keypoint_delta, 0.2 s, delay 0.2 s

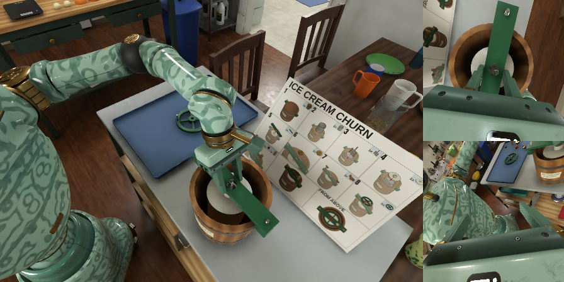R -250 339 28, -6 55 83, 91 37 -18, 110. L 62 492 269, 23 93 -29, -77 0 -64, 42. Base. Camera 686, 3 78 62, 100 -4 0

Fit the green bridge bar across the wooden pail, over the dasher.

R500500500 L499510500508500506493500493 B500500500
